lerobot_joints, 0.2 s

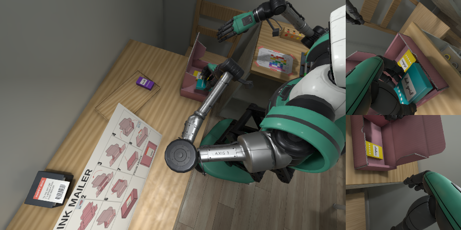R joints 24 56 -6 133 67 -75 -32, 460 -207 969, 42 -15 -89, 39 92 3, 96, tips 15 -13 123, 21 105 124, 4 107 125, -13 107 121, -28 104 103. L joints 78 50 -73 138 58 -81 10, 383 73 927, 23 32 -92, -40 89 21, 53, tips 15 -12 124, 21 -80 126, 4 -80 125, -13 -71 121, -28 -75 110. Torso joints 225. Base. Camera 238 504 1570, 23 -29 -93, -75 -66 2
{"right_j1.pos": 24.3, "right_j2.pos": 56.1, "right_j3.pos": -6.0, "right_j4.pos": 132.9, "right_j5.pos": 66.8, "right_j6.pos": -74.8, "right_j7.pos": -32.0, "right_grip.pos": 100, "right_thumb_x.pos": 15.2, "right_thumb_y.pos": -12.6, "right_thumb_z.pos": 122.9, "right_index_x.pos": 21.2, "right_index_y.pos": 105.3, "right_index_z.pos": 124.4, "right_middle_x.pos": 4.1, "right_middle_y.pos": 106.6, "right_middle_z.pos": 125.4, "right_ring_x.pos": -12.6, "right_ring_y.pos": 106.7, "right_ring_z.pos": 121.1, "right_little_x.pos": -27.9, "right_little_y.pos": 103.6, "right_little_z.pos": 102.6, "left_j1.pos": 78.0, "left_j2.pos": 50.4, "left_j3.pos": -72.6, "left_j4.pos": 137.9, "left_j5.pos": 58.2, "left_j6.pos": -80.8, "left_j7.pos": 10.3, "left_grip.pos": 55, "left_thumb_x.pos": 15.3, "left_thumb_y.pos": -11.9, "left_thumb_z.pos": 124.2, "left_index_x.pos": 20.9, "left_index_y.pos": -79.6, "left_index_z.pos": 125.6, "left_middle_x.pos": 3.7, "left_middle_y.pos": -79.7, "left_middle_z.pos": 125.4, "left_ring_x.pos": -12.6, "left_ring_y.pos": -71.2, "left_ring_z.pos": 121.0, "left_little_x.pos": -27.8, "left_little_y.pos": -75.1, "left_little_z.pos": 109.6, "t1.pos": 225.0, "forward.pos": 0.0, "left.pos": 0.0, "turn_left.pos": 0.0}

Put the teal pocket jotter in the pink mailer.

{"right_j1.pos": 24.3, "right_j2.pos": 56.1, "right_j3.pos": -6.0, "right_j4.pos": 133.0, "right_j5.pos": 66.8, "right_j6.pos": -74.8, "right_j7.pos": -32.0, "right_grip.pos": 100, "right_thumb_x.pos": 15.7, "right_thumb_y.pos": -12.3, "right_thumb_z.pos": 122.7, "right_index_x.pos": 21.5, "right_index_y.pos": 104.7, "right_index_z.pos": 124.6, "right_middle_x.pos": 4.1, "right_middle_y.pos": 106.8, "right_middle_z.pos": 125.4, "right_ring_x.pos": -12.6, "right_ring_y.pos": 106.8, "right_ring_z.pos": 121.1, "right_little_x.pos": -28.1, "right_little_y.pos": 104.9, "right_little_z.pos": 102.3, "left_j1.pos": 74.0, "left_j2.pos": 50.0, "left_j3.pos": -76.2, "left_j4.pos": 137.2, "left_j5.pos": 47.8, "left_j6.pos": -74.3, "left_j7.pos": 8.8, "left_grip.pos": 40, "left_thumb_x.pos": 15.8, "left_thumb_y.pos": -30.9, "left_thumb_z.pos": 121.3, "left_index_x.pos": 20.6, "left_index_y.pos": -68.4, "left_index_z.pos": 124.1, "left_middle_x.pos": 3.8, "left_middle_y.pos": -72.8, "left_middle_z.pos": 124.2, "left_ring_x.pos": -12.7, "left_ring_y.pos": -72.0, "left_ring_z.pos": 121.0, "left_little_x.pos": -27.7, "left_little_y.pos": -75.0, "left_little_z.pos": 109.6, "t1.pos": 225.1, "forward.pos": 0.1, "left.pos": 0.0, "turn_left.pos": 0.0}
